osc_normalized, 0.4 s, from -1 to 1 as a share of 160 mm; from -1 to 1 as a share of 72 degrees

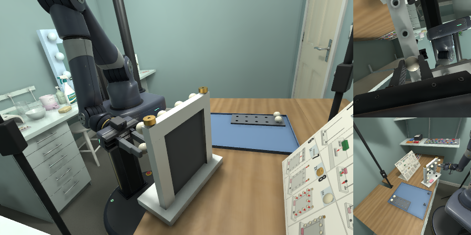R 486 -210 190, 96 11 -25, -11 99 0, 28. Base. Camera 843 -413 454, -66 62 -43, 72 68 -12

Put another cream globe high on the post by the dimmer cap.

[0.044, 0.005, 0.003, 0.000, 0.000, 0.000, 0.99, 0.000, 0.000, 0.000]
